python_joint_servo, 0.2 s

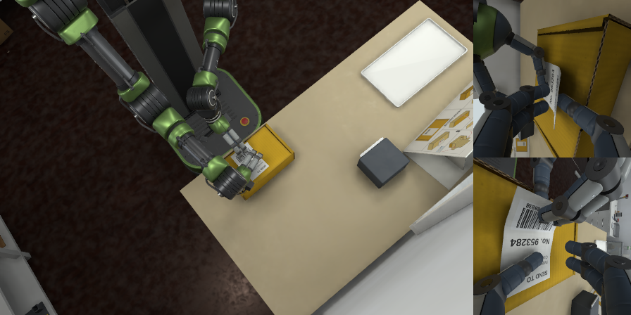R joints -8 29 60 10 -97 -104, 561 -26 923, -36 70 -62, -18 60 78, 28, tips 0 -20 144, 12 25 146, -12 25 147. L joints -45 0 97 -13 -85 48, 501 -41 923, 85 5 -53, -53 -3 -85, 7, tips 0 13 145, 12 -11 146, -12 -11 146. Torso joints 727. Base. Camera 1005 -177 2334, -33 7 -94, 59 80 -14
right.servo_j([-0.147, 0.504, 1.050, 0.174, -1.694, -1.814])
right.gripper.move(0.028)
right.move_thumb(0.000, -0.020, 0.144)
right.move_index(0.012, 0.025, 0.146)
right.move_middle(-0.012, 0.025, 0.147)
left.servo_j([-0.788, 0.000, 1.701, -0.235, -1.492, 0.842])
left.gripper.move(0.007)
left.move_thumb(0.000, 0.013, 0.145)
left.move_index(0.012, -0.011, 0.146)
left.move_middle(-0.012, -0.011, 0.146)
torso.move(0.727)
base.move(0.000, 0.000, 0.000)

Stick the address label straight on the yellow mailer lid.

right.servo_j([-0.147, 0.507, 1.017, 0.178, -1.672, -1.818])
right.gripper.move(0.061)
right.move_thumb(0.000, -0.053, 0.147)
right.move_index(0.012, 0.025, 0.147)
left.servo_j([-0.785, 0.002, 1.701, -0.234, -1.494, 0.840])
left.gripper.move(0.021)
left.move_thumb(0.000, 0.022, 0.145)
left.move_index(0.012, -0.017, 0.146)
left.move_middle(-0.012, -0.017, 0.147)
torso.move(0.726)
